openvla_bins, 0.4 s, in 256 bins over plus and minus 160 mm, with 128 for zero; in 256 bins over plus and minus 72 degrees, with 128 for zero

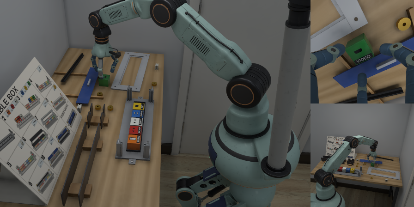R -237 -146 1434, -5 80 60, -90 22 -37, 64, tips 0 -40 147, 35 20 147, -35 20 147. Base. Camera 1620, 6 -80 -59

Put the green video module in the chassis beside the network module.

127 132 131 128 128 128 115 128 128 128 128 128 128 128 128 128 128 128 128
